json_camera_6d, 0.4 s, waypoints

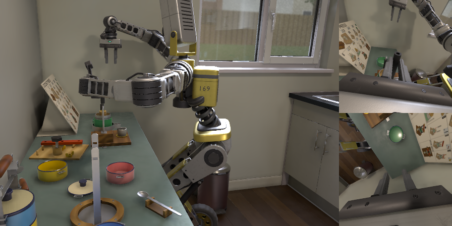R -323 -285 1573, -3 97 25, -100 -3 1, 36. L -288 -110 1211, 0 -8 100, 100 3 0, 16. Base. Camera 465, 3 -97 -25
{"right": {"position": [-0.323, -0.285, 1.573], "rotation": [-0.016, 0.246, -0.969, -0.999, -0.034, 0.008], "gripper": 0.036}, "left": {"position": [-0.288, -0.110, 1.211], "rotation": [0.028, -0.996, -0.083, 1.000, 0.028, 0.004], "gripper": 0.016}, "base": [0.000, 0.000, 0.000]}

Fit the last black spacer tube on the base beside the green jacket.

{"right": {"position": [-0.323, -0.285, 1.573], "rotation": [-0.016, 0.245, -0.969, -0.999, -0.034, 0.008], "gripper": 0.036}, "left": {"position": [-0.289, -0.033, 1.231], "rotation": [0.033, -0.997, -0.075, 0.999, 0.032, 0.005], "gripper": 0.009}, "base": [0.000, 0.000, 0.000]}
